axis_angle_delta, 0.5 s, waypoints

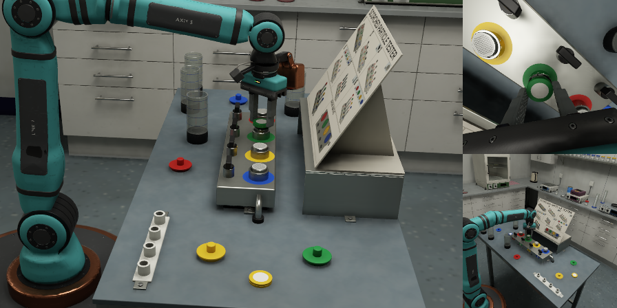R 526 333 110, -1 0 -100, -99 11 1, 43. Base. Camera 1332 -956 753, -51 74 -44, 81 58 2

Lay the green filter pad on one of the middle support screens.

position: 0.0 0.0 -1.3; gripper: 3.3
base: 0.0 0.0 0.0
